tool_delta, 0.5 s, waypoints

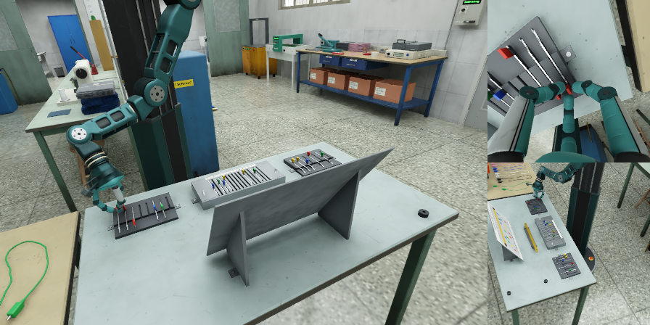R -448 515 688, 0 100 0, -82 0 57, 15, tips 0 -15 152, 14 8 152, -14 8 153. Base. Camera 1375, -3 48 88, 100 6 0

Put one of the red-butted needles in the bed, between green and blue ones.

R500498501500500500488t500506500i495497500m506496499 B500500500
